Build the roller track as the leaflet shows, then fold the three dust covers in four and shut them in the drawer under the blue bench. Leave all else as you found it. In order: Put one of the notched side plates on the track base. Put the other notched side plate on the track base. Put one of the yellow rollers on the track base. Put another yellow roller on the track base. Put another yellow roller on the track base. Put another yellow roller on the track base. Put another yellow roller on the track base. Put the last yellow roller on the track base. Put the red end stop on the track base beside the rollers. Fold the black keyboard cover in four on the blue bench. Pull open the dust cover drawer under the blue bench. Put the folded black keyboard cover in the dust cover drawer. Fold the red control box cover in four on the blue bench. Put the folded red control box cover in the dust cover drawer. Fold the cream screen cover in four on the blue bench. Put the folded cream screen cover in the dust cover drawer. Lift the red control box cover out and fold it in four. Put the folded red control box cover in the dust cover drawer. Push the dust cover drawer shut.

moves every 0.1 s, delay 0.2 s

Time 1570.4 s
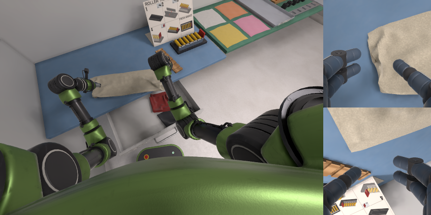C566 R496652394467574558406468488043t500469646i512530647m488530647e536644292 L392652364464568564589545501044t500531646i512470647m488470646e433649263 E491566

R494500500501514517500 L509499497499513518500
R494500500501514517500 L508500497499513518500
R494500500501514517500 L508500497499513518500
R494500500499513518500 L508500497498513518500
R494500500498512518500 L509499497497512518500
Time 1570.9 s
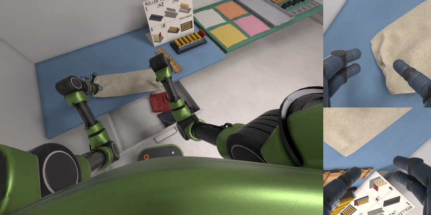C566 R492655396463565566416447506043t500469646i512530647m488530647e535647291 L393655365461559570574565486044t500531646i512470647m488470646e435653260 E491566

R494500500497512518500 L509500497495511518500
R494500500497512518500 L509499497495510518500
R494500500497512518500 L508499497495510518500
R494499500497511518500 L508499497495511517500
R494499500496511518500 L508500497495511517500
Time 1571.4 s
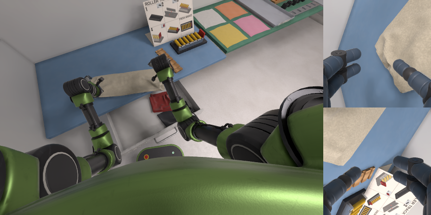C566 R489655396461558572433429521043t500469646i512530647m488530647e536647291 L396655364459553574553580472044t500531646i512470647m488470646e438653257 E491566

R494499500496511517500 L508500497495510517500
R496500500497508513500 L506500498497507512500
L504499498498504507500
hold
L501499499
